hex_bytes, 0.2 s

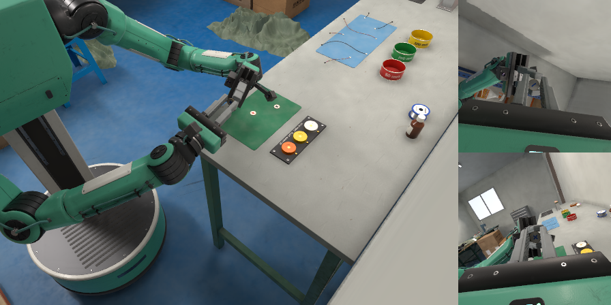R -18 553 603, 63 -15 76, 77 24 -59, 19. L -2 565 622, -21 -24 -95, 40 -91 14, 19. Camera 1579, -2 78 63, 100 3 0

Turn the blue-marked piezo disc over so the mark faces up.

800800800800800800D6F8077FD803800800800A22
